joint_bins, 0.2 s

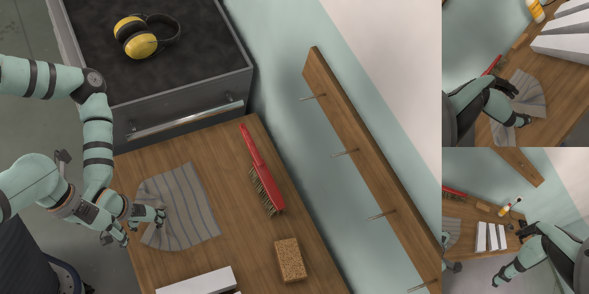R joints 128 26 -103 93 -111 75 -106, 460 80 1214, 0 0 -100, 100 0 0, 81, tips 13 -10 103, 18 89 104, 3 90 105. L joints 43 46 -65 103 53 -106 136, 467 229 896, 1 1 -100, -80 -60 -2, 46, tips 13 -10 105, 18 -69 105, 3 -68 105. Torso joints 364. Camera 760 -220 2244, -13 48 -87, 92 38 7

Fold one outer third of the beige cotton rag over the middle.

128 128 128 128 128 128 128 255 128 128 128 128 128 128 128 128 128 128 127 126 126 126 130 128 146 128 128 128 128 128 128 128 128 128 128
